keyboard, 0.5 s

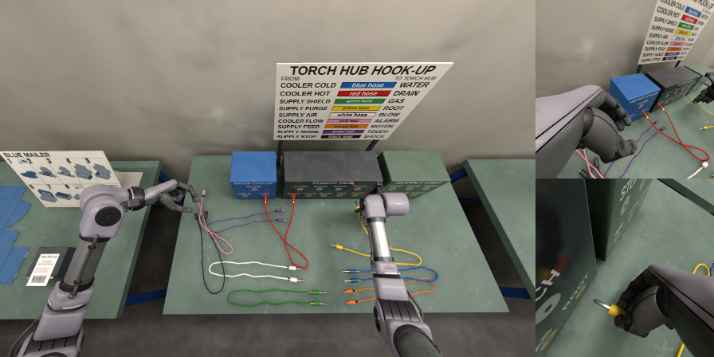R 400 818 242, -49 86 15, 86 50 -3, 9, tips 14 33 125, 21 58 126, 5 56 126, -12 43 55, -28 40 51. L -243 595 200, 63 72 -29, -27 -14 -95, 23, tips 15 -28 124, 22 -66 125, 5 -66 125, -11 -40 66, -27 -38 59. Base. Head 0 64. Camera 873, 0 90 44, 100 0 0

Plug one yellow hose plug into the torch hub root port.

R> r1 w25 e1 x9
